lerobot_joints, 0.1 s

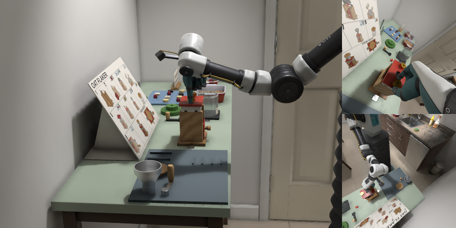R joints 38 16 71 -26 -111 84, 495 -466 171, -1 0 -100, -24 -97 0, 9, tips 16 30 124, 15 64 125, 7 44 63, -10 43 56, -22 41 51. Torso joints 444. Base. Camera 728 986 609, -10 -94 -32, -99 12 -4
{"j1.pos": 38.3, "j2.pos": 16.4, "j3.pos": 71.0, "j4.pos": -26.3, "j5.pos": -110.9, "j6.pos": 84.1, "grip.pos": 9, "thumb_x.pos": 15.8, "thumb_y.pos": 30.3, "thumb_z.pos": 124.3, "index_x.pos": 15.1, "index_y.pos": 64.1, "index_z.pos": 125.5, "middle_x.pos": 6.9, "middle_y.pos": 44.5, "middle_z.pos": 62.9, "ring_x.pos": -10.0, "ring_y.pos": 43.1, "ring_z.pos": 55.7, "little_x.pos": -21.7, "little_y.pos": 41.3, "little_z.pos": 51.2, "t1.pos": 444.2, "forward.pos": 0.0, "left.pos": 0.0, "turn_left.pos": 0.0}

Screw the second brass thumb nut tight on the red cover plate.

{"j1.pos": 31.3, "j2.pos": 19.2, "j3.pos": 82.8, "j4.pos": -19.7, "j5.pos": -104.1, "j6.pos": 68.1, "grip.pos": 13, "thumb_x.pos": 15.8, "thumb_y.pos": 27.3, "thumb_z.pos": 124.3, "index_x.pos": 15.1, "index_y.pos": 67.1, "index_z.pos": 125.5, "middle_x.pos": 6.9, "middle_y.pos": 44.5, "middle_z.pos": 62.8, "ring_x.pos": -10.1, "ring_y.pos": 43.4, "ring_z.pos": 55.5, "little_x.pos": -21.0, "little_y.pos": 40.4, "little_z.pos": 51.9, "t1.pos": 444.2, "forward.pos": 0.0, "left.pos": -0.1, "turn_left.pos": 0.0}
